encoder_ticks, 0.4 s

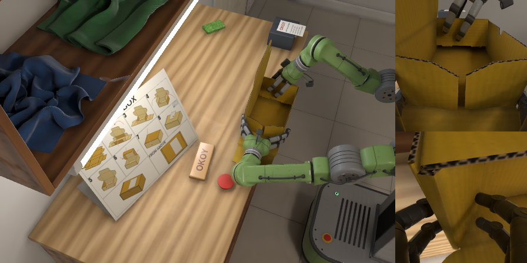R joints -12 -9 49 82 39 -112 -38, 582 -83 908, 49 14 -86, 1 99 17, 38, tips 18 -29 146, 18 25 145, -18 27 145, -18 -26 145. L joints 17 18 38 21 123 -130 30, 561 97 890, 1 -98 -18, -100 -1 0, 126, tips 18 85 138, 18 -83 141, -18 -78 143, -18 81 142. Torso joints 679. Base. Camera 472 967 1999, 22 -55 -81, -92 -38 0
1914,1945,2605,2985,2488,773,1620,38,18,-29,146,18,25,145,-18,27,145,-18,-26,145,2242,2249,2485,2284,3446,568,2394,126,18,85,138,18,-83,141,-18,-78,143,-18,81,142,679,0,0,2048

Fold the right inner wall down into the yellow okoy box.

1892,1908,2556,3055,2366,902,1559,10,18,-15,143,18,9,142,-18,13,142,-18,-10,142,2240,2255,2479,2280,3447,565,2392,126,18,84,138,18,-81,143,-18,-61,148,-18,62,148,678,0,0,2048
